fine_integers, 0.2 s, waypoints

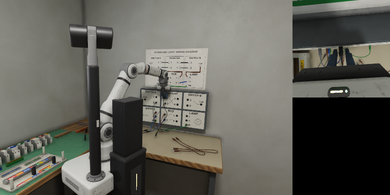R 55 -666 319, 11 -40 -91, -96 -29 0, 22. Base. Camera -730 605 556, 61 -78 -16, -79 -62 2
5467,-66604,31853,22808,-16956,4903,2247,0,0,0

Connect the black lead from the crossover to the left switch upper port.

5375,-66341,32234,22792,-16996,4947,3147,34,-1,0
